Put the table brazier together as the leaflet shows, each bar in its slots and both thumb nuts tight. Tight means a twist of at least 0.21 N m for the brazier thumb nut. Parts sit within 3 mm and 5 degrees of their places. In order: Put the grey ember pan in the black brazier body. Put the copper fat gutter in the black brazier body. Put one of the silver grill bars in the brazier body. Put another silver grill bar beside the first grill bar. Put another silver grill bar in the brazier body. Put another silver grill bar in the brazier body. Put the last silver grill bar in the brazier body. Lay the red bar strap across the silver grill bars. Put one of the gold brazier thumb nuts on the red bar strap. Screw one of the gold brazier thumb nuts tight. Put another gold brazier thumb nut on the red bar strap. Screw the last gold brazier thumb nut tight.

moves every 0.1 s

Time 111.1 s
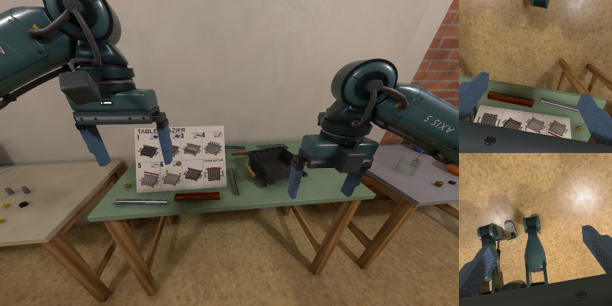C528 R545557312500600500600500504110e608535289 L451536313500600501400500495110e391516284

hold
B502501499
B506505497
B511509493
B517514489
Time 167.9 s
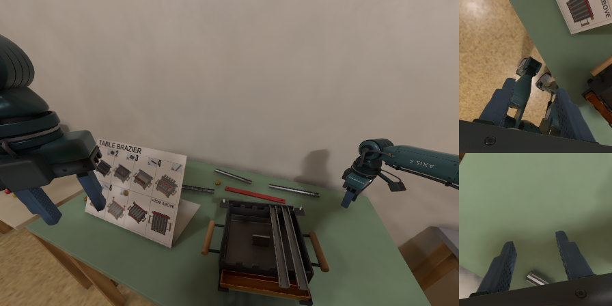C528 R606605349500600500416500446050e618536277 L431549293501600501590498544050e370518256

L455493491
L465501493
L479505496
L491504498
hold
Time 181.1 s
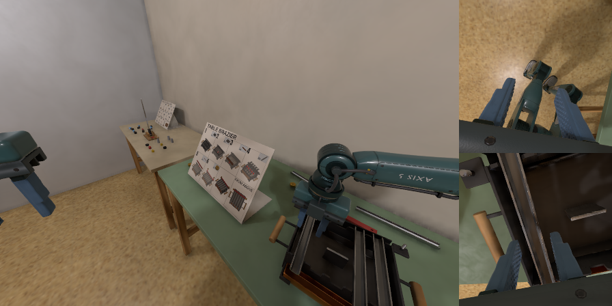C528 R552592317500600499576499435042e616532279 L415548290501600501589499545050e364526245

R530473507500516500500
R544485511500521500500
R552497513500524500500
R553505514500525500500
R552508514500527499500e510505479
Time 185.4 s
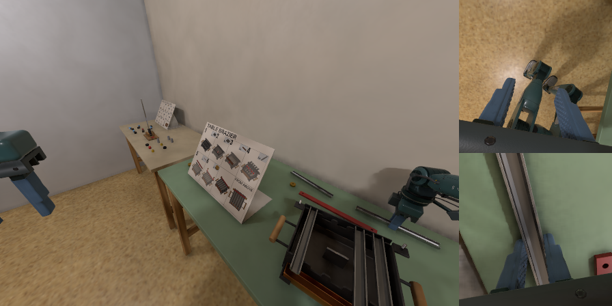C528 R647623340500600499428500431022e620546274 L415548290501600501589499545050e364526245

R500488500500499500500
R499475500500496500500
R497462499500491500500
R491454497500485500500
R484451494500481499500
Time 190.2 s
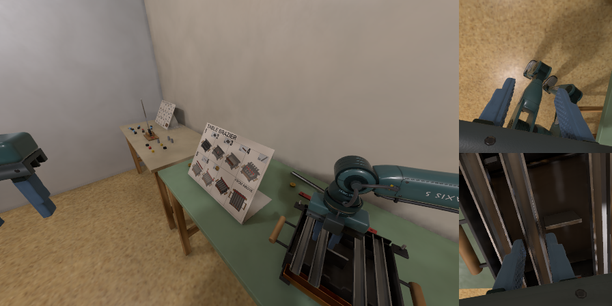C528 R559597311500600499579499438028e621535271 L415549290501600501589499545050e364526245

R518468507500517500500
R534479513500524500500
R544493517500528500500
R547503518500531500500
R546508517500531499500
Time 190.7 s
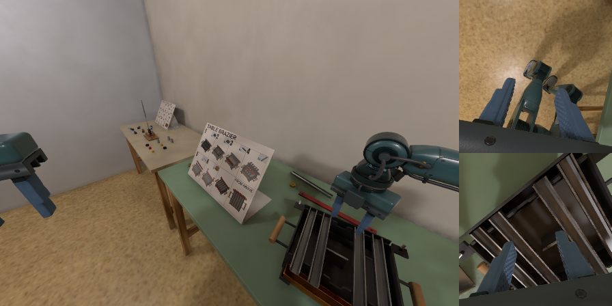C528 R577588317499600499544499410050e626536261 L415549290501600501589499545050e364526245

R544509517500531499500
R543509517500532499500
R543509517501532499500
R544510517501531500500
R545510517500531500500
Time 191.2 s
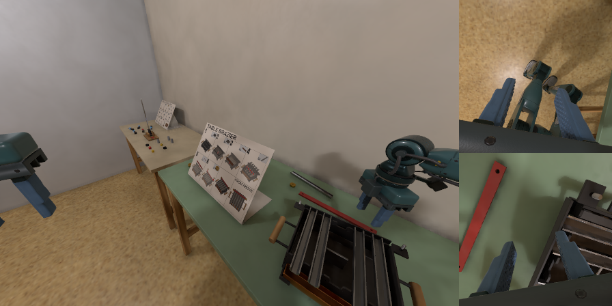C528 R601593326500600499486499401050e627539257 L415549290501600501589499545050e364526245

R546511518500530499500e498498503
R546513518501528499500e497496508
R539515516501524499500e497499510
R527519511500517500500
R515516506500509500500
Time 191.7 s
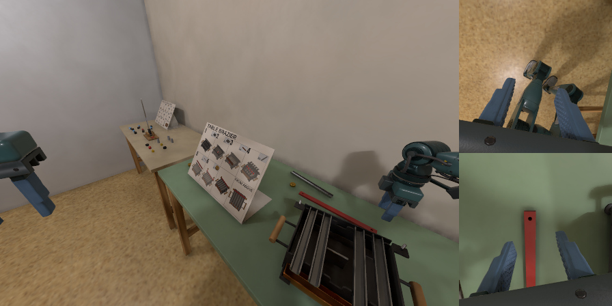C528 R623601334499600499442499419050e626538261 L415548290501600501589499545050e364526245

R506508502501504499500
hold
hold
hold
B503502501
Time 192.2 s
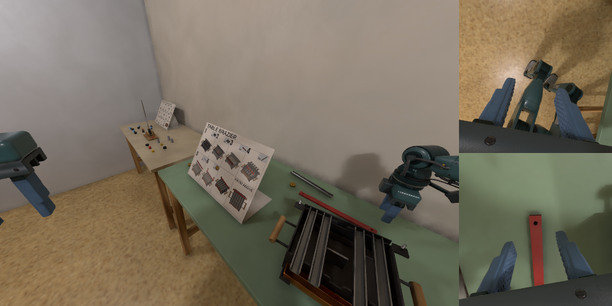C528 R624603335500600499439500421050e626539261 L415548290501600501589499545050e364526245

B510507503
B519513507
B529520510
B537526513
B543530515
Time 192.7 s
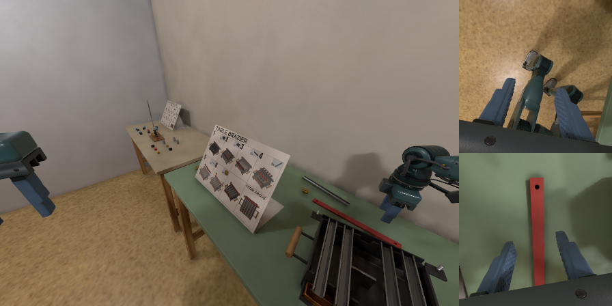C528 R624603335500600500439500421050e626539261 L415548290501600501589499545050e364526245

R499500501 B547533517
B550535518
B549535518
B547533517
B542530515
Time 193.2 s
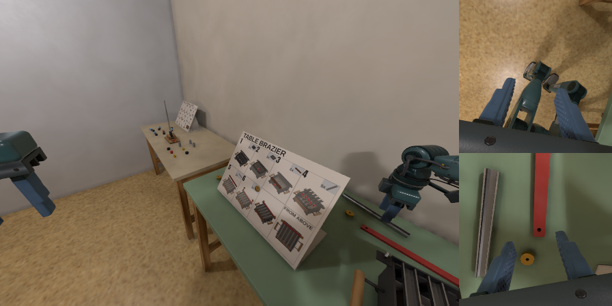C528 R624603335500600499439500421050e626538261 L415548290501600501589499545050e364526245

B536525512
B528520510
B519513507
B509506503
hold
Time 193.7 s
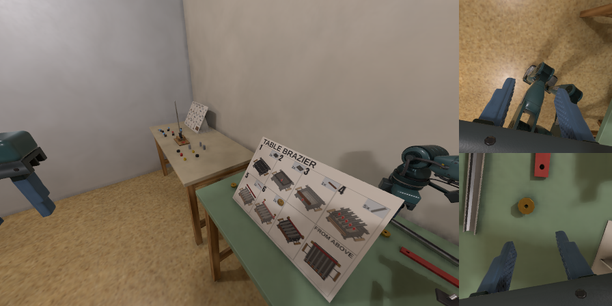C529 R625603335501600499439500421050e626538261 L415548290501600501589499545050e365526244

hold
hold
hold
hold
hold
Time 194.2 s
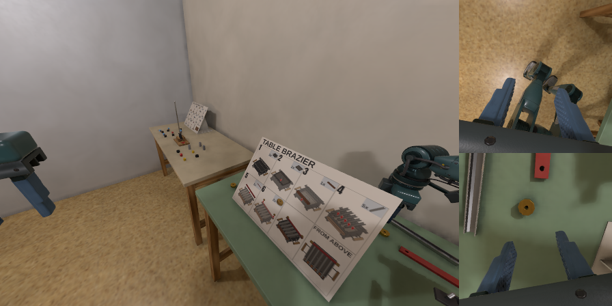C528 R624603335500600500439500421050e626539261 L415548290501600501589499545050e364526245

R503489499500504500500
R510480499500509500500
R526486498500516500500
R541500496500521500500
R549509495500524500500
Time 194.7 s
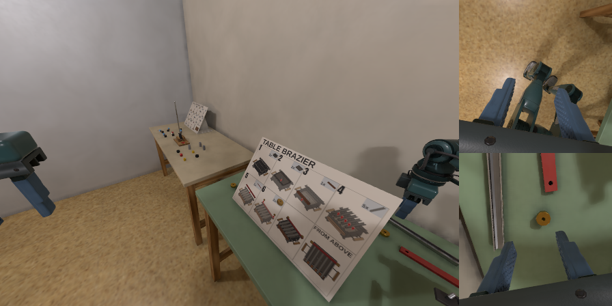C528 R638599333500600500420500439050e626538260 L415548290501600501589499545050e364526245

R547512496500524500500
R536514497500519500500
R524515498500512500500
R512510499
R504504500501501499500
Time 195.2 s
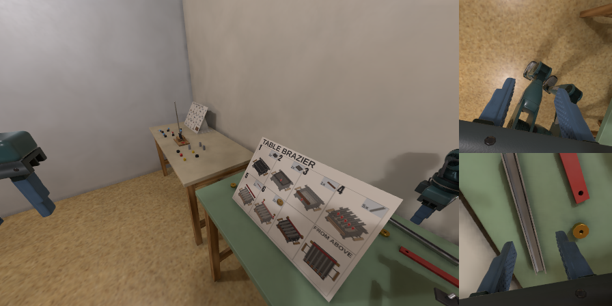C528 R652605332500600500408500461050e625540263 L415548290501600501589499545050e364526245

hold
hold
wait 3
R500500499
hold
hold
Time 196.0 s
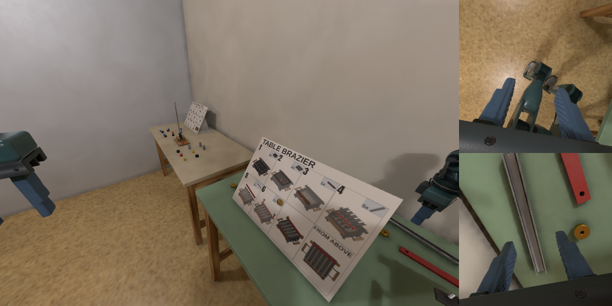C528 R652605331500600500408501461050e626540262 L415548290501600501589499545050e364526245

hold
R504508502499501501494
R508517504
R507527504
R504532502
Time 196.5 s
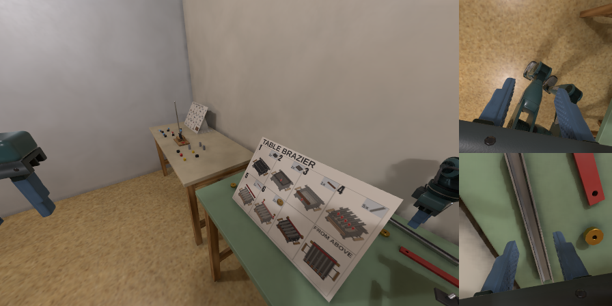C528 R654613333500600499408499461044e624542266 L415548290501600501589499545050e364526245

R502529500
R500522500
R500516500
R500512500
R500507500
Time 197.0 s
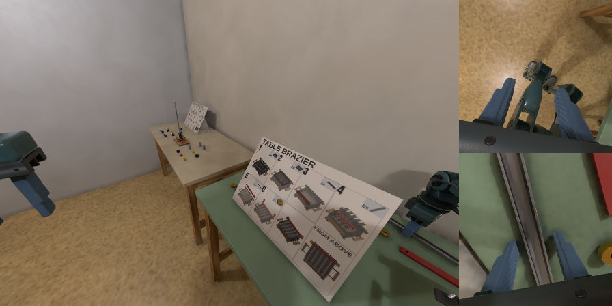C528 R655623332500600499408500461044e622546269 L415548290501600501589499545050e364526245

hold
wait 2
R500500500500500500460
R500500500500500500460
R500500500500500500460
R500500500500500500466
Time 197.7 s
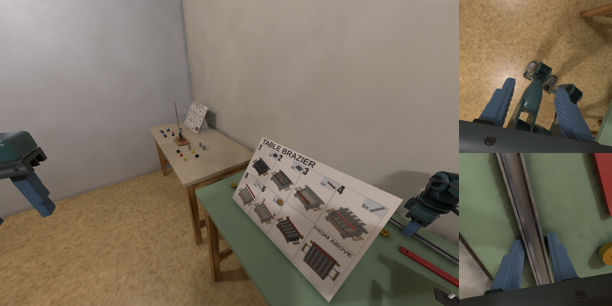C528 R655623333500600499408500461025e622546269 L415548290501600501589499545050e364526245

hold
hold
R500495500
R500488500
R495477501500495500500e504487493
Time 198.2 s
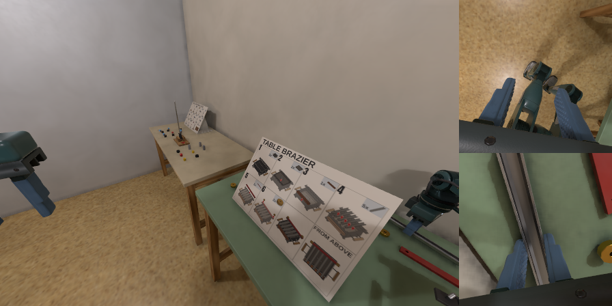C528 R655621333500600499408500461022e623545269 L415548290501600501589499545050e364526245

R487466502500487500500
R473467504500479500500
R458479506500473500500
R448489508500471500500
R445492509500471500500
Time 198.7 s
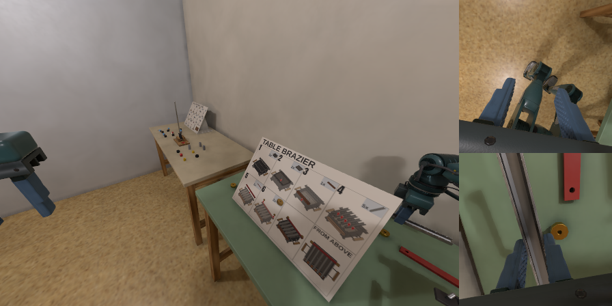C528 R638609335500600499430500428022e625540263 L415548290501600501589499545050e364526245

R452496508500475500500
R465505505500482501500
R479508503500490501500
R491505502
hold
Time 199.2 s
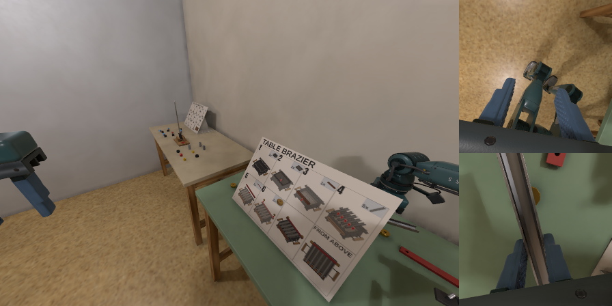C528 R621610338500600500453500411022e624540265 L415548290501600501589499545050e364526245

hold
R500499499
hold
R500499500
B499499496
